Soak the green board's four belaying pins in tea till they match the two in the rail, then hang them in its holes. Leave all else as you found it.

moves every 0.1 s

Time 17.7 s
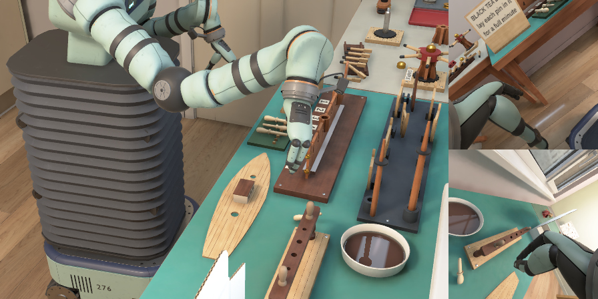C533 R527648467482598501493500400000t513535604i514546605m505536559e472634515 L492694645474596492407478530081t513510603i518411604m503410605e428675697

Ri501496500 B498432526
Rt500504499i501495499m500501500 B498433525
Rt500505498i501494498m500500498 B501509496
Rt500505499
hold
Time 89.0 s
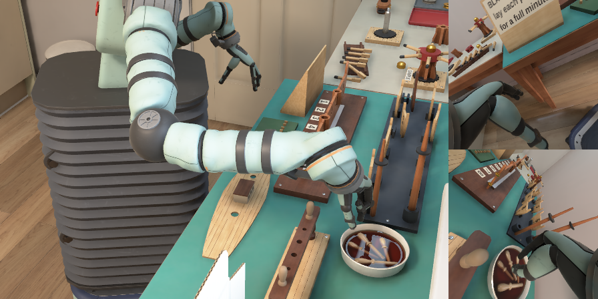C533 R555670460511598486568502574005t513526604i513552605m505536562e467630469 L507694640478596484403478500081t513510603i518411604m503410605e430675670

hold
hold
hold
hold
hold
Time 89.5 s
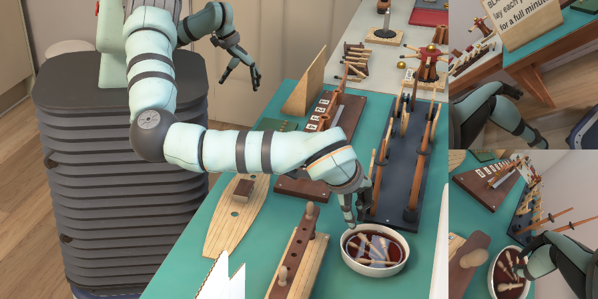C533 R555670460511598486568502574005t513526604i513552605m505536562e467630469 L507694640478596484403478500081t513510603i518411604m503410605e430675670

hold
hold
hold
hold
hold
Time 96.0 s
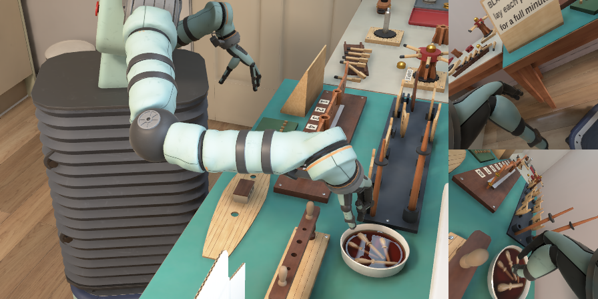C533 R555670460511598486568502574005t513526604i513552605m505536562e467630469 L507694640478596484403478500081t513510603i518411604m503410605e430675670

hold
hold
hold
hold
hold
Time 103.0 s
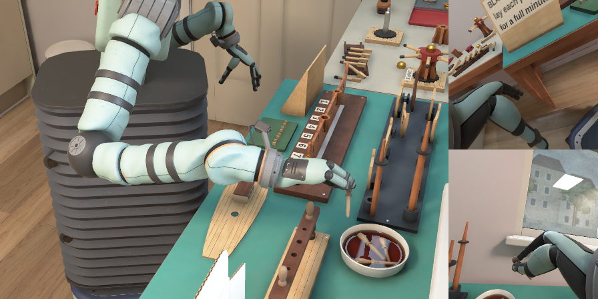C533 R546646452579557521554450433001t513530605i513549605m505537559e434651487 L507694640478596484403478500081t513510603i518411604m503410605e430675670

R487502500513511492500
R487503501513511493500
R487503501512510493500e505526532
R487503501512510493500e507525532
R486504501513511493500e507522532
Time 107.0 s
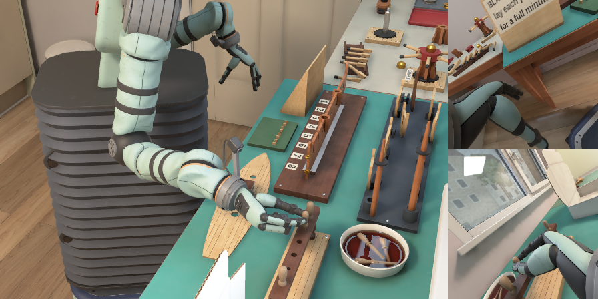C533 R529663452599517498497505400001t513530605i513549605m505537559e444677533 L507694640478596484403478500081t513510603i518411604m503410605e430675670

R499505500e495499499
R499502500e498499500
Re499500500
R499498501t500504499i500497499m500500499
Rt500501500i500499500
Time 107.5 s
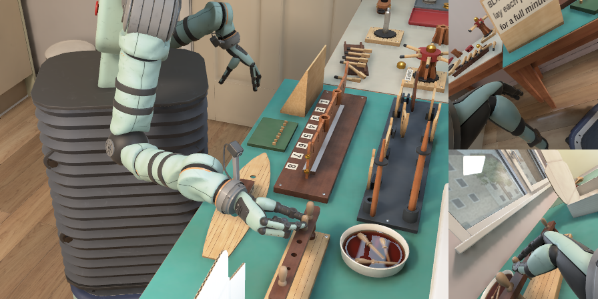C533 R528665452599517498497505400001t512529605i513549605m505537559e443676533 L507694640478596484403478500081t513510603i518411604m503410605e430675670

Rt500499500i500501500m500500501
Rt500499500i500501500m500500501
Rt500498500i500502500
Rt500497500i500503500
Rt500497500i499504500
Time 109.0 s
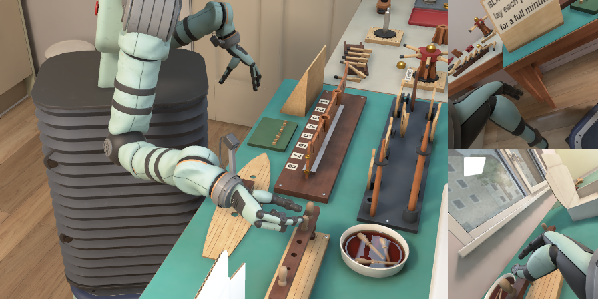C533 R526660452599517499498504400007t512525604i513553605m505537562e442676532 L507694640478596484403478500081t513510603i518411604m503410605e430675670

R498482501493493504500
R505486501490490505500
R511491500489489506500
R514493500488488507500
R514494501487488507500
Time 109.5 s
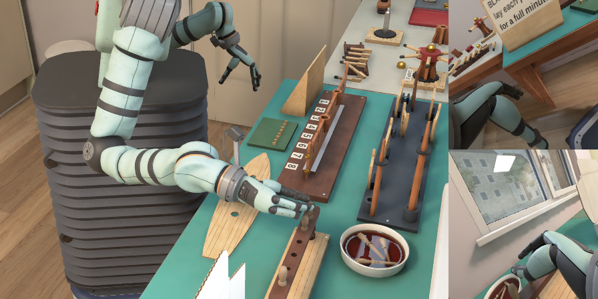C533 R532655453594530514519485403007t512525604i513553605m505537562e434670517 L507694640478596484403478500081t513510603i518411604m503410605e430675670

R513493501487488507500
R514492501488488507500
R514492502488488507500
R514493502488488507500
R514493501488488507500
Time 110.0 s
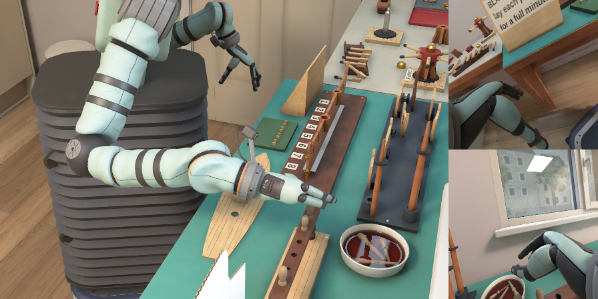C533 R540653453584547525543468416007t512525604i513553605m505537562e430659498 L507694640478596484403478500081t513510603i518411604m503410605e430675670

R514493501488488507500e504477470
R514492502488488506500
R514493503488488506500
R513495503487488507500
R512496503487488507500
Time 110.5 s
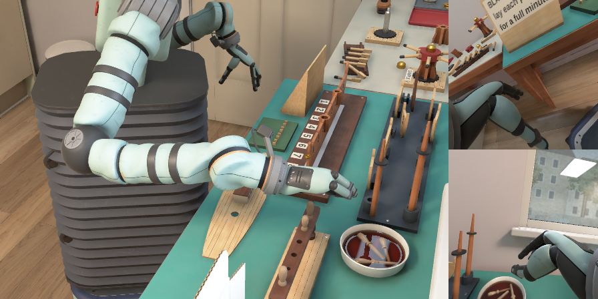C533 R547651454570565530566457438007t512525604i513553605m505537562e433646483 L507694639478596484403478500081t513510603i518411604m503410605e430675670

R511497503488488507500
R510500504488488507500
R509502505488489507500
R508503505488489507500
R506504505487488507500
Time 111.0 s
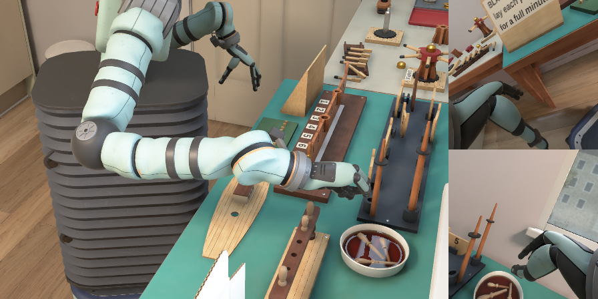C533 R553654456553580527583457465007t512525604i513553605m505537562e441638475 L507694640478596484403478500081t513510603i518411604m503410605e430675670

R506506506487488506500
R505507507488488506500
R505508507488488507500
R505508507488488507500
R504509507487488507500
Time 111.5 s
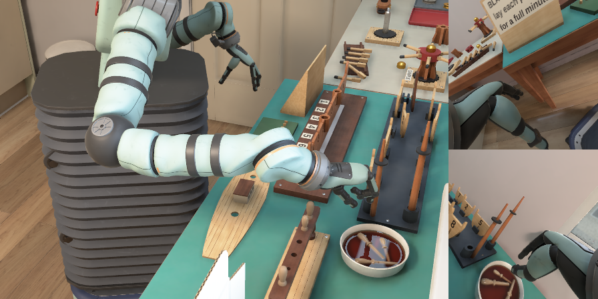C533 R556660459537591517593464496007t512525604i513553605m505537562e448635472 L507694640478596484403478500081t513510603i518411604m503410605e430675670

R504508507487489507500
R505508507488489507500
R505509507488488507500
R504509507488488507500
R504509507488488507500
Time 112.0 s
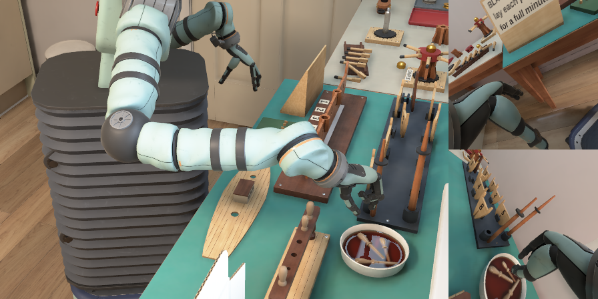C533 R558666462521598501595479525007t512525604i513553605m505537562e455630469 L507694640478596485403478500081t513510603i518411604m503410605e430675670

R504508507488489507500
R504507506489490506500
R503505505492492504500
R501502504495495503500
R500501503497497502500
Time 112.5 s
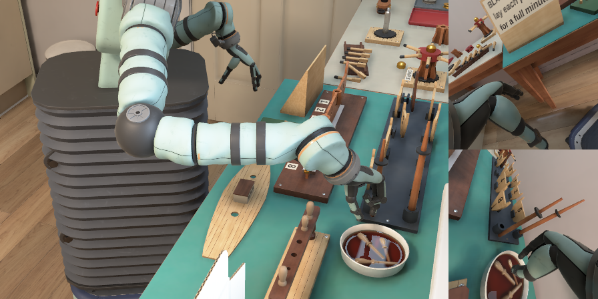C533 R560670464513598488591493541007t512525604i513553605m505537562e462627467 L507694640478596484403478500081t513510603i518411604m503410605e430675670

R500499502498498501500
R499499501
hold
hold
hold
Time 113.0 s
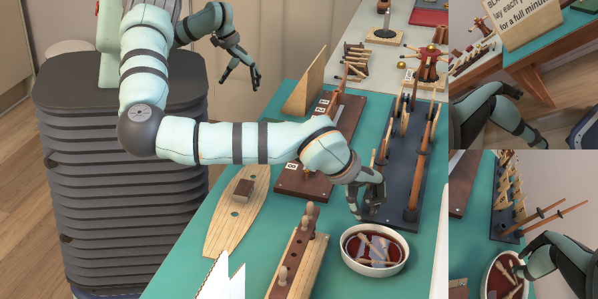C533 R560670464512598487590494542007t512525604i513553605m505537562e462627467 L507694640478596484403478500081t513510603i518411604m503410605e430675670

hold
hold
Re501510504
Re503524509
Re505531513
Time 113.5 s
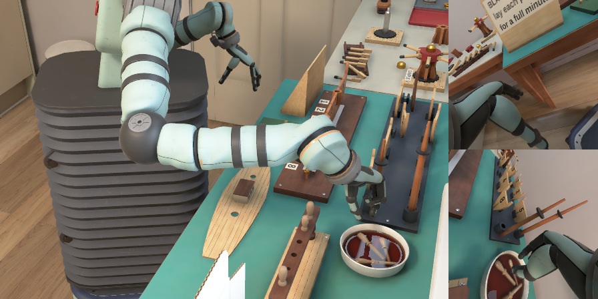C533 R560670464512598487590494542007t512525604i513553605m505537562e463632469 L506694640478596484403478500081t513510603i518411604m503410605e430675670

Re508532516
Re508526515
hold
hold
hold
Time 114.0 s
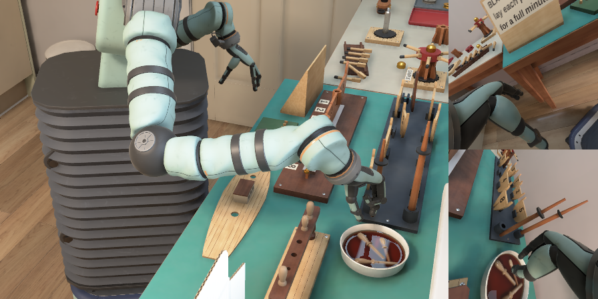C533 R560670464512598487590494542007t512525604i513553605m505537562e465642475 L507694640478596484403478500081t513510603i518411604m503410605e430675670

R499509502499500501500
R499521502
R500524501499500501500
R500522501
R499516501
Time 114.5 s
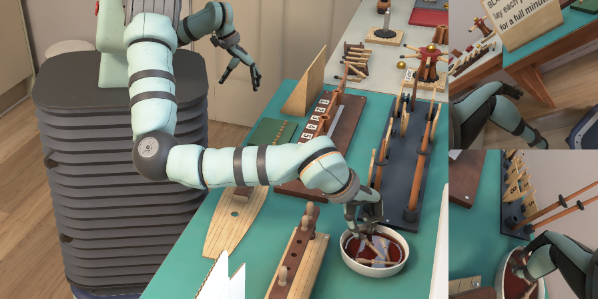C533 R560682464511599486590496542007t512525604i513553605m505537562e466646477 L507694640478596484403478500081t513510603i518411604m503410605e430675670

R499509501
R498504501
R499501501
hold
hold
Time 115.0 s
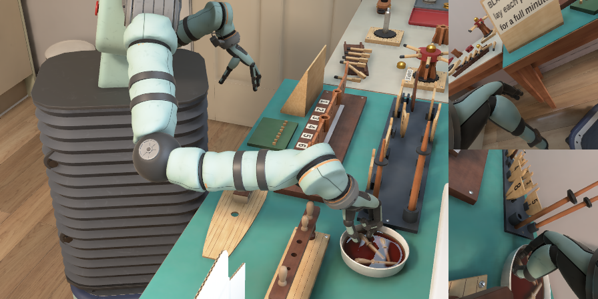C533 R560684464511598486590496542007t512525604i513553605m505537562e466648478 L507694640478596484403478500081t513510603i518411604m503410605e430675670

Rt500502500i500497500
Rt501505500i501495500
Ri501494500
Rt500504500i501494500
Rt501504499i501494498
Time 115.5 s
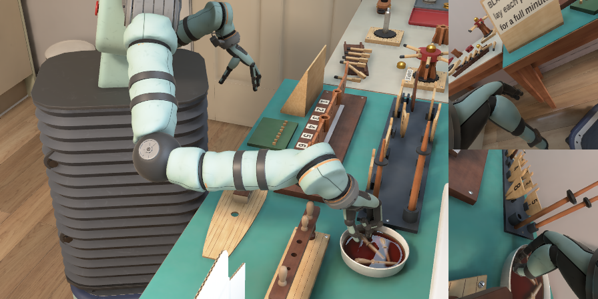C533 R560684464511598486590496542003t513528605i513550606m505537562e466648478 L507694640478596484403478500081t513510603i518411604m503410605e430675670

Rt501506498i501492497m500500498
Rt501507498m500500497
Ri501493498
Rm500500497
hold
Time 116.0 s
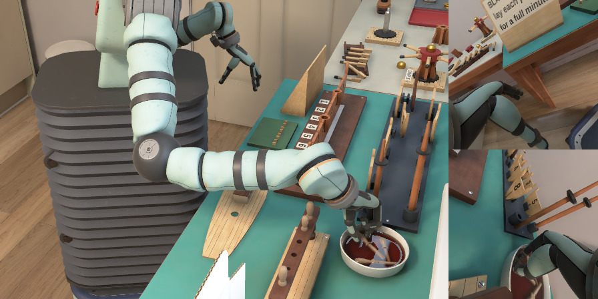C533 R560684464511598486590496542002t513527605i513548606m505537559e466648478 L507694640478596484403478500081t513510603i518411604m503410605e430675670

hold
R499489501e501499499
R498479500500501500500e500495496
R498471499502503498500
R497468496506506496500
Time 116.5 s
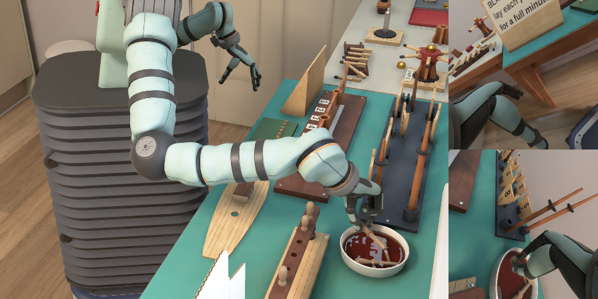C533 R560675464512599488592493539002t513528605i513548606m505537558e465646477 L507694640478596484403478500081t513510603i518411604m503410605e430675670

R495472494509509494500
R494477493511511493500
R494480492512511492500
R494481492512511492500
R494481492511512493500
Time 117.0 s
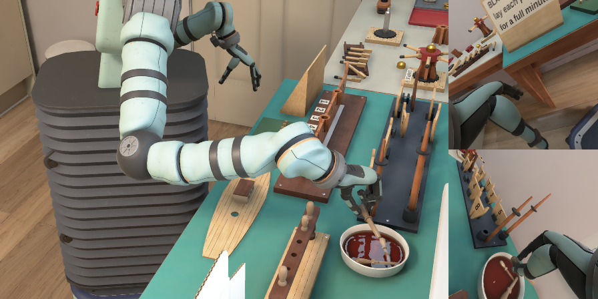C533 R557663460525597506595474516002t513528605i513548606m505537558e459645476 L507694640478596484403478500081t513510603i518411604m503410605e430675670

R494481492511512492500
R494481492512511492500
R494481493512511492500
R494481493511512492500
R494481492511512492500e494508507
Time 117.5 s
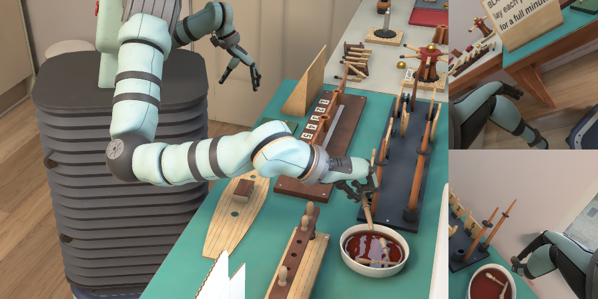C533 R555653456542589519590460487002t513528605i513548606m505537558e454648478 L507694640478596484403478500081t513510603i518411604m503410605e430675670

R494482493512511493500e495508507
R493483494512511493500
R492486494512512492500
R491487494511512492500
R490489494511511492500
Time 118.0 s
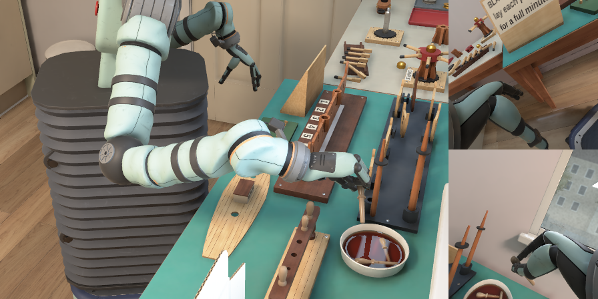C533 R551645452560576526578453458002t513528605i513548606m505537558e450652482 L507694640478596484403478500081t513510603i518411604m503410605e430675670

R490492495512511492500
R489494496512512492500
R487496496511512492500
R486498496511511493500
R486500497512511493500
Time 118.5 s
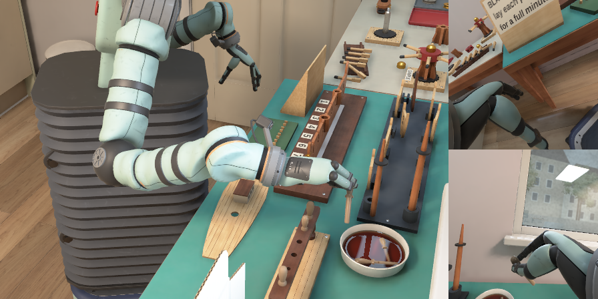C533 R546643449576560527558456432002t513528605i513548606m505537558e445659490 L507694640478596484403478500081t513510603i518411604m503410605e430675670

R485502497512512492500e497518523
R484503498511512492500e498519526
R484503498511511492500
R485504498512511492500
R485504498512512492500
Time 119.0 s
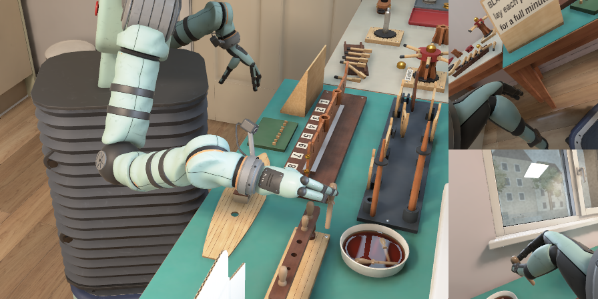C533 R538646447589541519534467412002t513528605i513548606m505537558e443668504 L507694640478596484403478500081t513510603i518411604m503410605e430675670

R485504498511512493500
R484503498512511493500
R484503499512511492500
R484503498511512492500
R486503498511511493500
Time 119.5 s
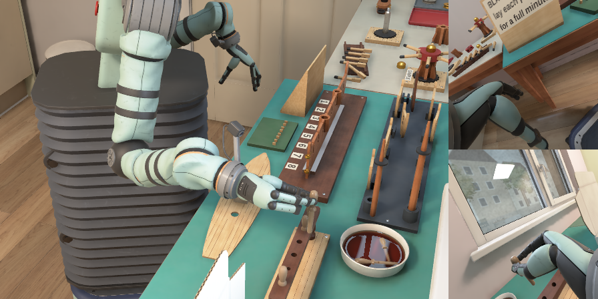C533 R529648445597525506510485402002t513528605i513548606m505537558e446674518 L507694640478596484403478500081t513510603i518411604m503410605e430675670

R488502499510510494500
R490501499508508495500
R493501500505505496500
R495500500503503498500
hold
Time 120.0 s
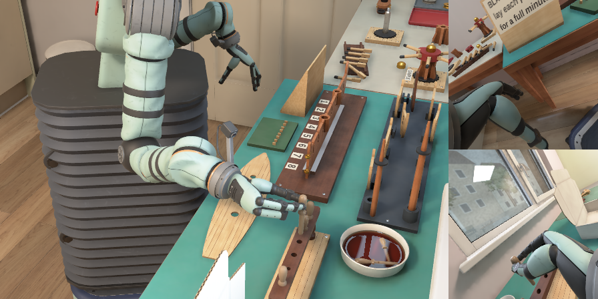C533 R526649445598518497498496400002t513528605i513548606m505537558e450677526 L507694640478596484403478500081t513510603i518411604m503410605e430675670

hold
hold
hold
R498498500
hold
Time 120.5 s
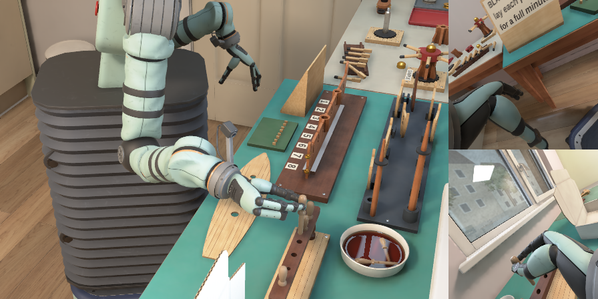C533 R526649444598518497498496400002t513528605i513548606m505537558e450677526 L507694640478596484403478500081t513510603i518411604m503410605e430675670

hold
hold
hold
R499503500503501499500
R499507499505501499500
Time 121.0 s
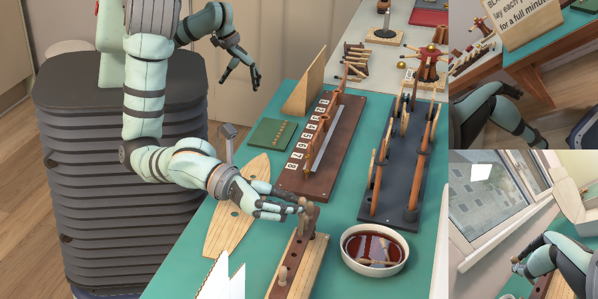C533 R526651444599517497497499400002t513528605i513548606m505537558e450677526 L507694640478596484403478500081t513510603i518411604m503410605e430675670

R499508499505500500500e504501503
R499507499504500500500
R499505500
R499504500
R499502500
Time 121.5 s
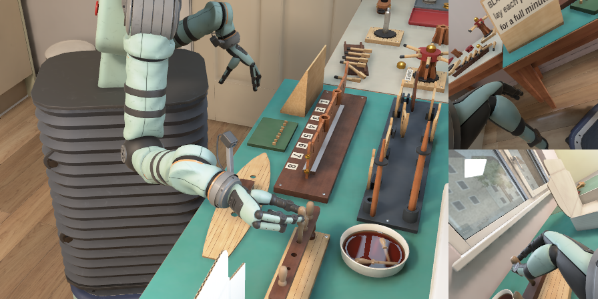C533 R526655444599517498497503400002t513528605i513548606m505537558e451677527 L507694640478596484403478500081t513510603i518411604m503410605e430675670

R499500501
R499499501
hold
hold
R499506500
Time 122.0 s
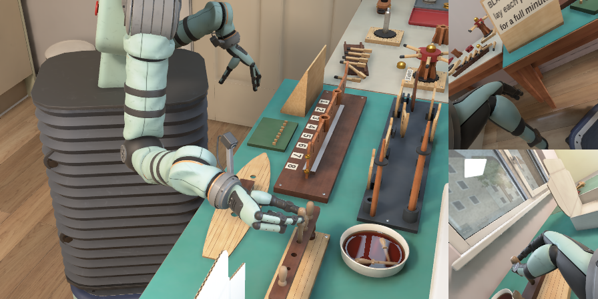C533 R526655444599517498497503400002t513528605i513548606m505537558e451677528 L507694640478596484403478500081t513510603i518411604m503410605e430675670

R499513500
R499514500
R499514501
R499511501
R499506501
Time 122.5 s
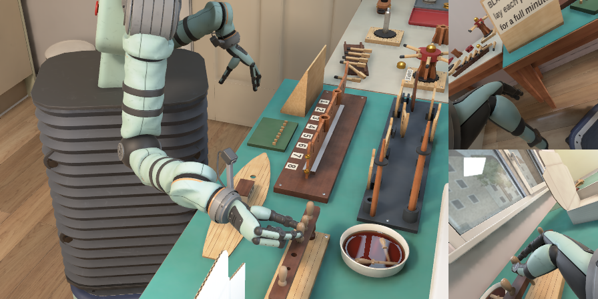C533 R526663444599517498497503400002t513528605i513548606m505537558e449677530 L507694640478596484403478500081t513510603i518411604m503410605e430675670

R499502500
R499500500
hold
R499499501t500506499i500495499m500500499
Rt500502500i500498500
